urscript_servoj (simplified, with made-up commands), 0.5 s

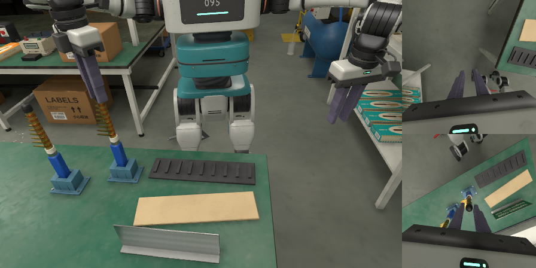R joints 116 54 -100 95 -74 100 -95, 465 -305 291, 0 0 -100, 70 72 0, 28. L joints 96 58 -93 95 -82 95 -131, 457 324 177, -10 -3 -99, 21 -98 0, 26. Torso joints 364. Base. Camera 1028 -31 590, -79 -3 -62, 1 100 -6
right: servoj([2.0286, 0.9487, -1.7480, 1.6532, -1.2904, 1.7430, -1.6628])
right: rq_move(199)
left: servoj([1.6686, 1.0106, -1.6230, 1.6509, -1.4341, 1.6651, -2.2861])
left: rq_move(203)
set_torso([0.364])
set_base([0.000, 0.000, 0.0000])

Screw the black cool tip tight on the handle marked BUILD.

right: servoj([2.0313, 0.9485, -1.7513, 1.6535, -1.2893, 1.7413, -1.5581])
right: rq_move(227)
set_base([0.000, 0.000, -0.0001])
